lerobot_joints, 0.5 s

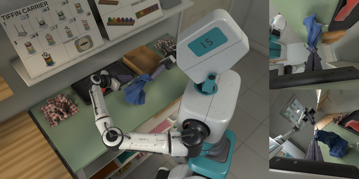R joints 101 91 -124 118 -4 47 -59, 380 -184 958, 23 96 -15, 58 -26 -77, 2. L joints 85 24 -75 71 138 -74 -70, 474 -64 1020, -33 -82 -46, 92 -38 1, 3. Torso joints 287. Base. Camera 51 764 1942, 29 -61 -74, -90 -43 0
{"right_j1.pos": 100.6, "right_j2.pos": 90.5, "right_j3.pos": -123.5, "right_j4.pos": 117.6, "right_j5.pos": -3.8, "right_j6.pos": 47.1, "right_j7.pos": -58.8, "right_grip.pos": 1, "left_j1.pos": 84.5, "left_j2.pos": 23.7, "left_j3.pos": -75.0, "left_j4.pos": 71.4, "left_j5.pos": 138.2, "left_j6.pos": -74.1, "left_j7.pos": -69.5, "left_grip.pos": 2, "t1.pos": 287.0, "forward.pos": 0.0, "left.pos": 0.0, "turn_left.pos": 0.0}

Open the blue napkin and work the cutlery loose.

{"right_j1.pos": 100.2, "right_j2.pos": 90.0, "right_j3.pos": -123.3, "right_j4.pos": 114.5, "right_j5.pos": -4.3, "right_j6.pos": 50.4, "right_j7.pos": -58.5, "right_grip.pos": 0, "left_j1.pos": 84.6, "left_j2.pos": 24.6, "left_j3.pos": -74.9, "left_j4.pos": 72.2, "left_j5.pos": 137.7, "left_j6.pos": -72.9, "left_j7.pos": -69.3, "left_grip.pos": 0, "t1.pos": 287.0, "forward.pos": 0.0, "left.pos": 0.0, "turn_left.pos": 0.0}
